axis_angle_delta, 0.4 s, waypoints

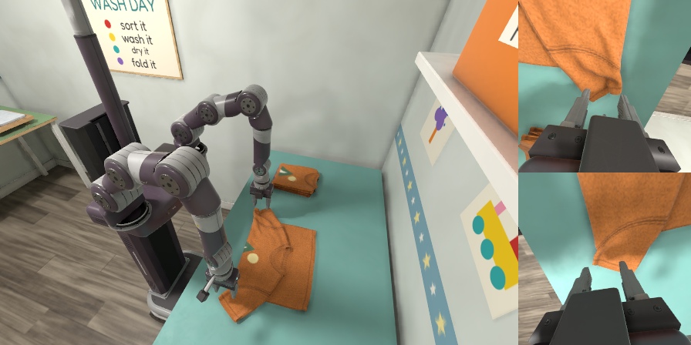R 381 -219 853, 1 1 -100, 100 -1 1, 53. L 375 194 852, 0 0 -100, -100 0 0, 53. Base. Camera 606 -542 1662, -24 74 -63, 95 31 0

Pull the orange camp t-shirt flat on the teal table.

right position: 3.1 -0.3 3.0; rotation: -0.62 0.68 0.39 1.0; gripper: 5.7
left position: 2.2 0.6 2.9; rotation: 0.02 1.00 -0.02 0.5; gripper: 5.9
base: 0.0 0.0 0.0
